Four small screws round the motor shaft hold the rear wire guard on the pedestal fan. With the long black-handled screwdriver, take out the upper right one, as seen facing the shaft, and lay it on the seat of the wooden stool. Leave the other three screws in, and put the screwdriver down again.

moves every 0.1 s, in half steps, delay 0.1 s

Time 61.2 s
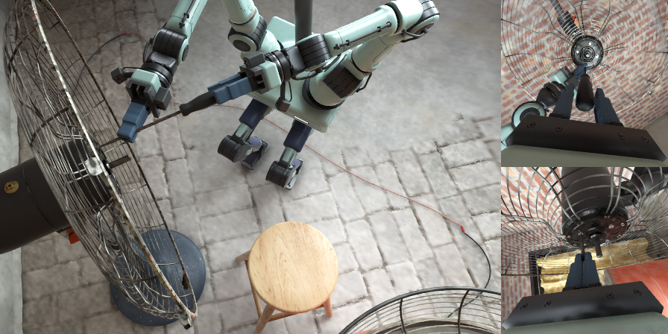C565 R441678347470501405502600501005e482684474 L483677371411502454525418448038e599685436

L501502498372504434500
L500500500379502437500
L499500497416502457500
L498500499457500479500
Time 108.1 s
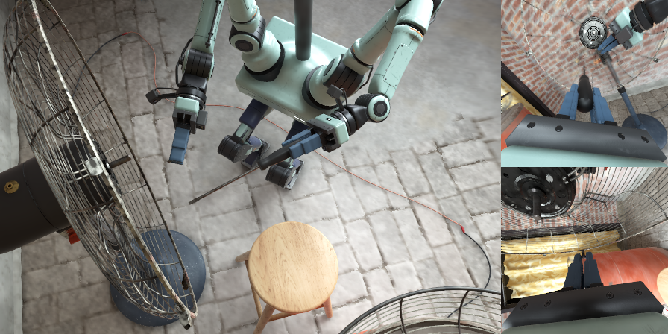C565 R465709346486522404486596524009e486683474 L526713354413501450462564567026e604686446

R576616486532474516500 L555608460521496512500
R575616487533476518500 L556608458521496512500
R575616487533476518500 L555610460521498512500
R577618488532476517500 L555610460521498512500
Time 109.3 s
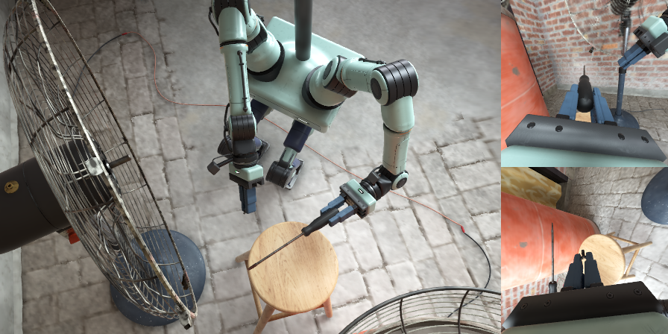C565 R505771339509574433440558555009e495696444 L556771333416502446448524582026e584706389

R571614490532476517500e574558429 L557608461521496512500
R571614492532476516500e580568430 L555608460521496512500
R569614491532476516500e585578434 L551602463519496511500e532602449
R566610492528478516500e587588440 L545592466517496511500e544586464
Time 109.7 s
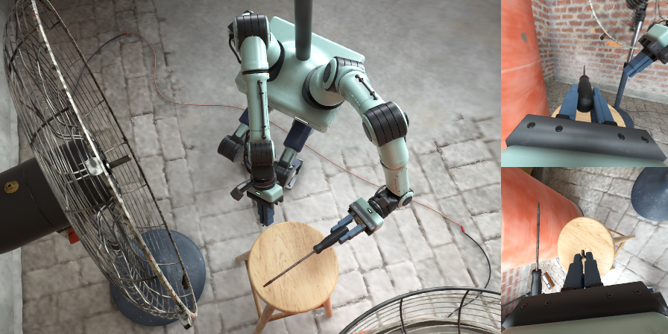C565 R518792338509586450426539555009e509708431 L566791326417502445445510583026e586725376

R557606492524480514500e583592449 L537570474514496509500
R544604492519484511500e572592457 L527550482511498505500
R529600492513490506500e551584464 L514528489
R517594493505494503500 L506512496
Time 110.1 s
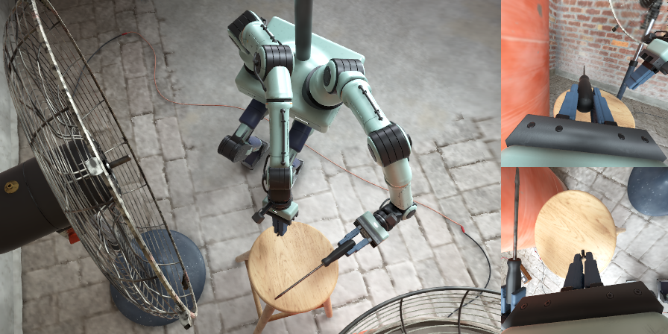C565 R528811336506593465417525550009e522724423 L572803321418503443443500582026e591735372

R507584495502498501500
R501574494
R500558496
R499544497
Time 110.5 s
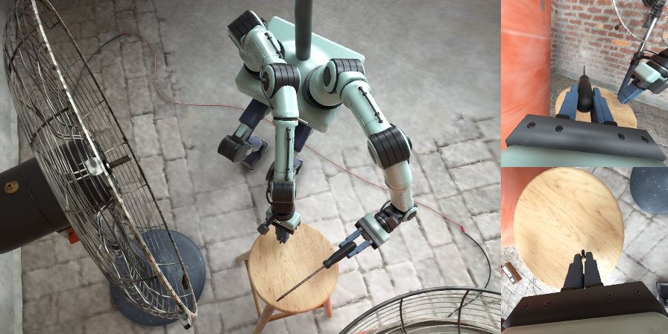C565 R529826335506594466416523550009e523733419 L573804321418503443443500582026e591735372

R501528498
R501516498
R500508500
hold
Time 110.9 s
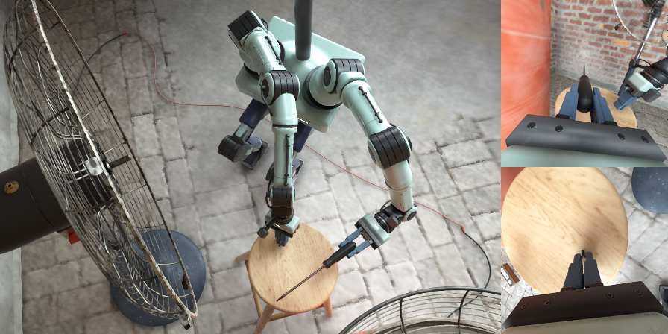C565 R529830335506594466416523550009e523736418 L572804321418503443443500582026e591735372

hold
R499508502 L496508500
L490518502
R499510502 L481536502
L474550503
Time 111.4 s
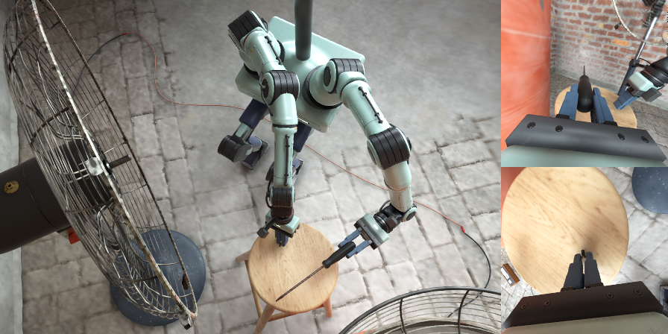C565 R529830335506594466416524550009e523736418 L571806321418503443443500582026e591738371

L467566504
L462574506
L464572505
L471564506
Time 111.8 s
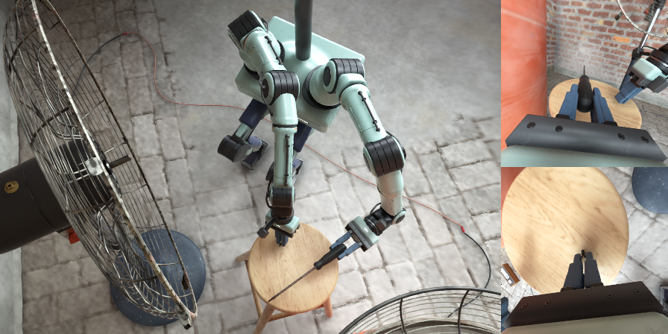C565 R529830335506594466416523550009e523736418 L565817322418503443443500582026e589747369

L480550504
L489540504e494536495
L495528502e493526497
L497522501
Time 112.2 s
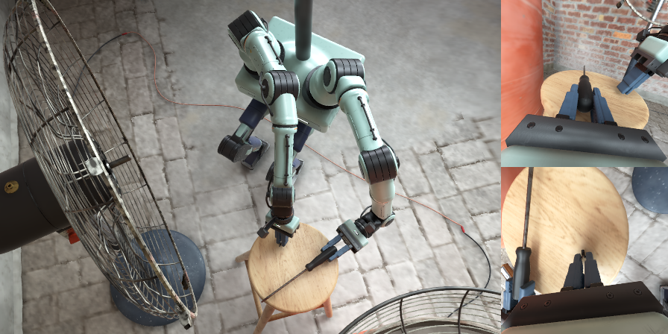C565 R529830335506594466416524550009e523736418 L562826323418503443443500582026e588754368

L499514497
L501510498
hold
hold
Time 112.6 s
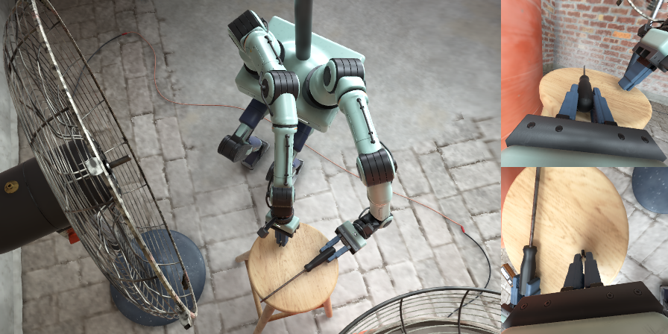C565 R529830335506594466416524550009e523736418 L562828323417502444444500583026e588757368

R499508502502500501521 L500506500502500496534
R499504502
R499502497500500500500 L500500500500500500500
hold
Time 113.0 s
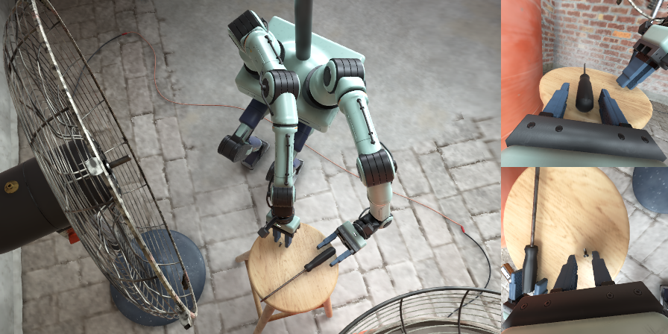C565 R530830335506594466416524550029e523735418 L562829323417503444444500583060e588757368

hold
R498504499498500499487
hold
hold
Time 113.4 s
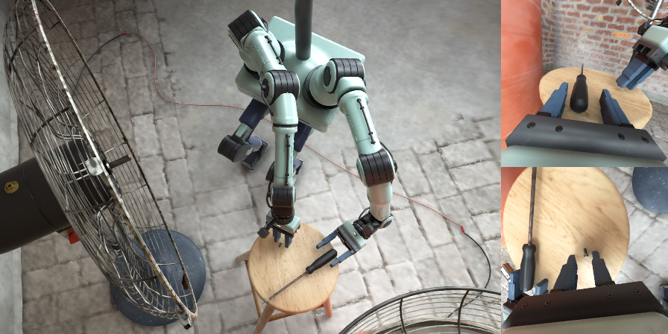C565 R530830334506594466416524550017e523735418 L562828323417502444444500583060e588757368

R500500500
hold
R500494500 L502494501
R499484502 L505486503e510486503
R498466508 L510472507e522470506
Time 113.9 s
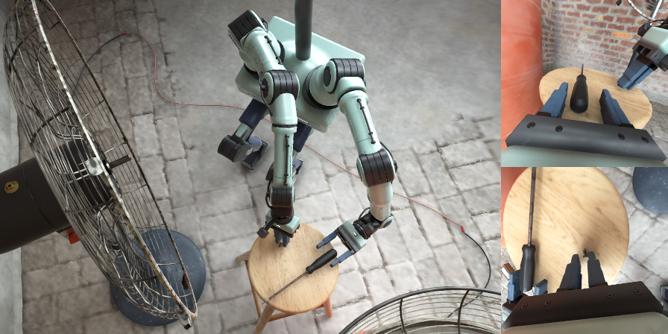C565 R529829334507594466417524549017e523735418 L562827323417502444444500583060e589756368

R495448515 L517460511e527458509
R490430531 L522444515
R484416543 L525428517
R477406558 L529414518
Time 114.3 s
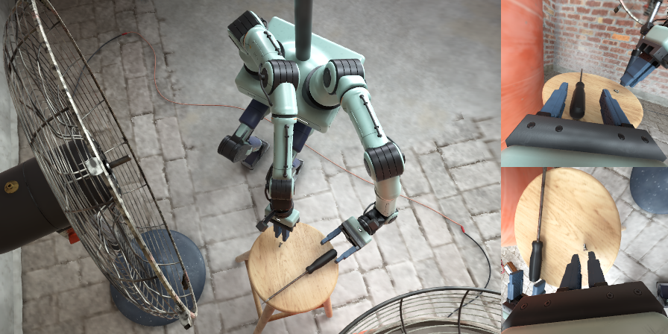C565 R528818339507594465416524549017e522724423 L566818325418502443443500582060e592746370

R471404568 L531406519
R472412571 L526408519
R475422566 L523414516
R480440550502500501500 L518434513
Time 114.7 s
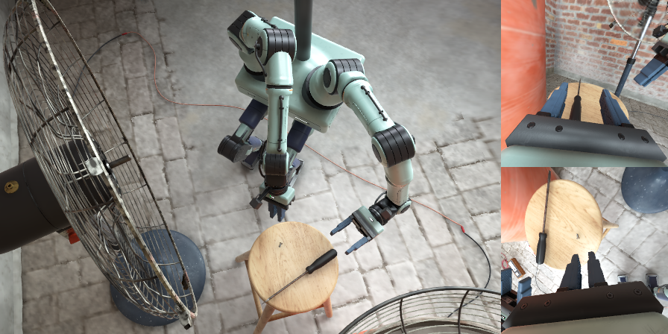C565 R523802351507593465417525549017e518707434 L570802328418502443443500582060e594731375

R484458537 L514452509
R490478520 L506474505
R496490509
L500498500
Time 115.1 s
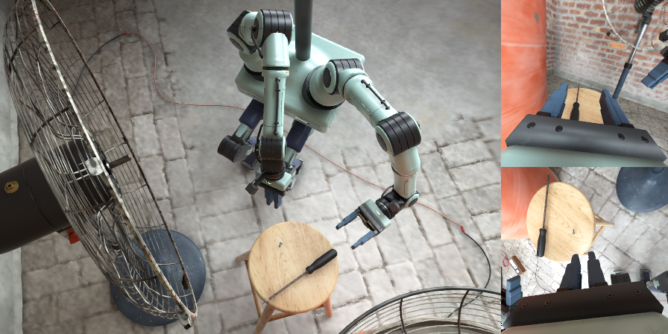C565 R521796356507594466416524549017e516701439 L572796330418502443443500582060e595726377

hold
hold
hold
hold
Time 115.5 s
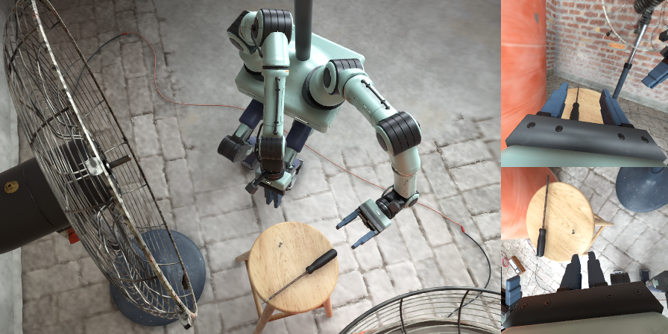C565 R521796356506594466416524549017e516701439 L572796330417502444444500583060e595726377

hold
hold
hold
hold
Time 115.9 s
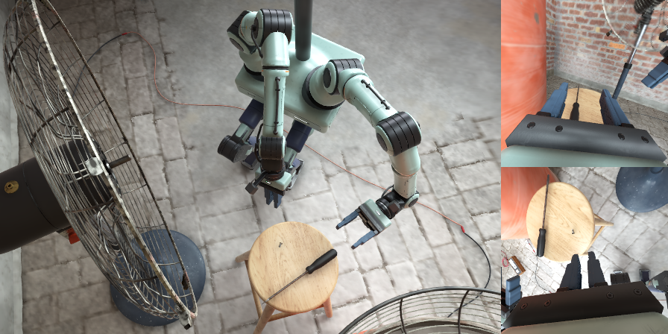C565 R521796356506594466416524549017e517701439 L572796330417502444444500583060e595726377

done
